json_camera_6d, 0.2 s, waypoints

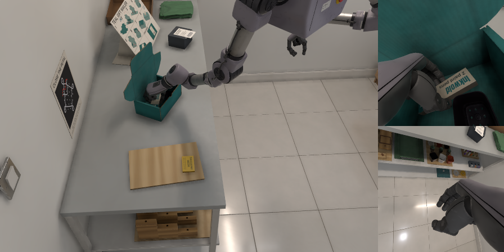R 535 -356 1594, 36 80 48, -73 -8 68, 31, tips 15 24 124, 23 70 125, 5 69 125, -11 40 66, -27 38 59. L -173 -129 1627, -11 68 72, 99 14 1, 35, tips 14 -14 124, 22 -64 126, 5 -65 125, -12 -42 56, -28 -40 51. Base. Camera 1110, -2 -69 -72
{"right": {"position": [0.535, -0.356, 1.594], "rotation": [-0.582, 0.593, -0.557, -0.729, -0.077, 0.680], "gripper": 0.031, "thumb": [0.015, 0.024, 0.124], "index": [0.023, 0.070, 0.125], "middle": [0.005, 0.069, 0.125], "ring": [-0.011, 0.040, 0.066], "little": [-0.027, 0.038, 0.059]}, "left": {"position": [-0.173, -0.129, 1.627], "rotation": [0.095, -0.717, 0.690, 0.990, 0.143, 0.012], "gripper": 0.035, "thumb": [0.014, -0.014, 0.124], "index": [0.022, -0.064, 0.126], "middle": [0.005, -0.065, 0.125], "ring": [-0.012, -0.042, 0.056], "little": [-0.028, -0.040, 0.051]}, "base": [0.000, 0.000, 0.000]}

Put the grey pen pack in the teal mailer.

{"right": {"position": [0.535, -0.357, 1.594], "rotation": [-0.582, 0.589, -0.561, -0.732, -0.079, 0.677], "gripper": 0.031, "thumb": [0.014, 0.022, 0.124], "index": [0.023, 0.070, 0.125], "middle": [0.005, 0.069, 0.124], "ring": [-0.012, 0.040, 0.066], "little": [-0.027, 0.038, 0.059]}, "left": {"position": [-0.173, -0.124, 1.631], "rotation": [0.095, -0.720, 0.687, 0.990, 0.142, 0.013], "gripper": 0.021, "thumb": [0.016, -0.028, 0.122], "index": [0.021, -0.056, 0.124], "middle": [0.005, -0.061, 0.123], "ring": [-0.011, -0.041, 0.057], "little": [-0.027, -0.039, 0.052]}, "base": [0.000, 0.000, 0.000]}
